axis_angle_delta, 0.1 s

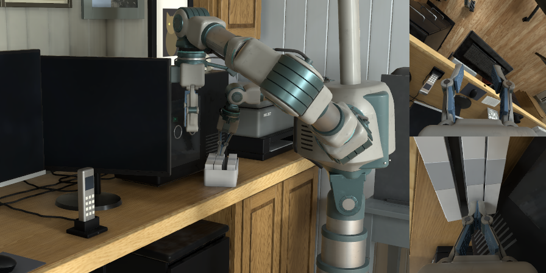R 389 -560 912, 23 -12 -97, 97 5 23, 0. L 382 303 1161, 0 0 -100, -21 98 0, 50. Base. Camera 194 1702 1405, 11 -98 -19, -99 -11 1

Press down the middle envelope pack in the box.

right position: 0.0 -0.1 0.1; rotation: -0.64 0.72 -0.28 0.1
left position: 0.1 -0.1 0.0; rotation: -0.75 0.66 0.01 0.1
base: 0.0 0.0 0.0
